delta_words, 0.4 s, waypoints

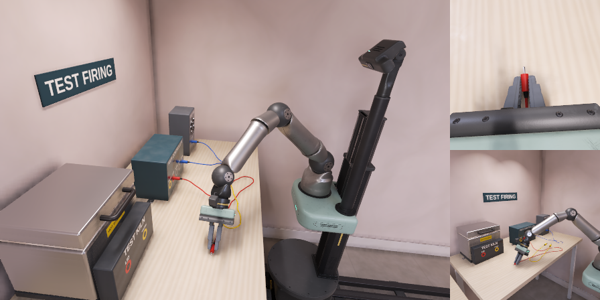R -3 638 604, -10 81 -58, -99 1 17, 11. Base. Camera 658, 2 44 90, 100 -6 0

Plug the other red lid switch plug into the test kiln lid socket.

R left 10 up 30 near 10 tipnear 7 cw 10 tipright 5 close 11
